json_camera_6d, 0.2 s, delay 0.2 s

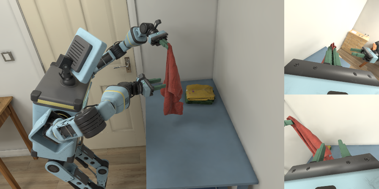R 99 -60 1266, 89 -19 40, 43 62 -66, 43. L 149 -273 1372, 57 64 -52, -82 39 -41, 3. Base. Camera 1157, -11 -81 -57
{"right": {"position": [0.099, -0.060, 1.266], "rotation": [0.121, -0.764, -0.634, 0.431, 0.616, -0.659], "gripper": 0.043}, "left": {"position": [0.149, -0.273, 1.372], "rotation": [0.058, -0.662, -0.747, -0.821, 0.395, -0.413], "gripper": 0.003}, "base": [0.000, 0.000, 0.000]}

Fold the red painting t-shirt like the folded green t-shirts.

{"right": {"position": [0.100, -0.059, 1.268], "rotation": [0.131, -0.758, -0.639, 0.431, 0.624, -0.652], "gripper": 0.043}, "left": {"position": [0.149, -0.273, 1.372], "rotation": [0.057, -0.662, -0.747, -0.821, 0.394, -0.412], "gripper": 0.000}, "base": [0.000, 0.000, 0.000]}
